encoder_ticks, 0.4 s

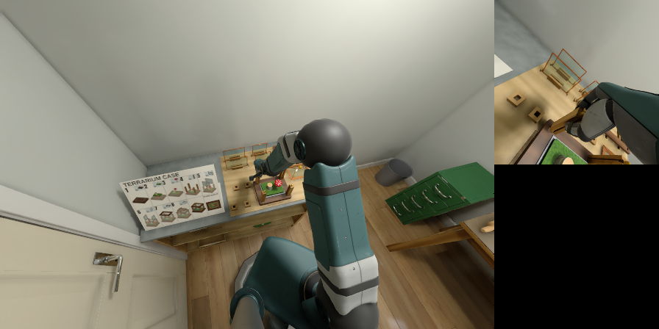R joints -43 44 115 -13 1, 434 371 984, -5 -3 -100, 74 67 -6, 6, tips 16 33 123, 16 63 124, 7 45 63. Torso joints 816. Base. Head 28 56. Camera 3 207 1756, 49 27 -83, 48 -88 0
1558,2551,3356,1899,2059,6,16,33,123,16,63,124,7,45,63,816,0,0,2048,2371,2685

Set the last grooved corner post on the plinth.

1558,2561,3356,1887,2056,0,16,42,120,17,54,121,7,45,63,816,0,0,2048,2370,2685
